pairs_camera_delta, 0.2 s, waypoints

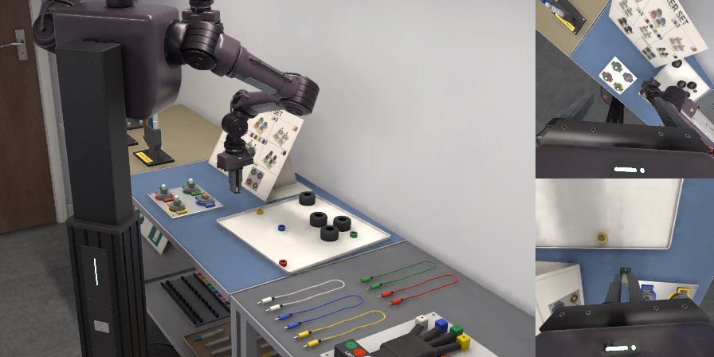R -103 28 2241, 0 93 38, -76 24 -60, 12. L -207 -407 2202, 0 92 38, 94 13 -31, 110. Base. Camera 971, 0 -92 -38

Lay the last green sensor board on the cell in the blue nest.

R: position x=-49 y=-8 z=+20 rotation rx=+0.0 ry=-0.7 rz=-0.4 grip=-12 | L: position x=+0 y=+0 z=+0 | base forward=+0 left=+0 turn_left=+0.0
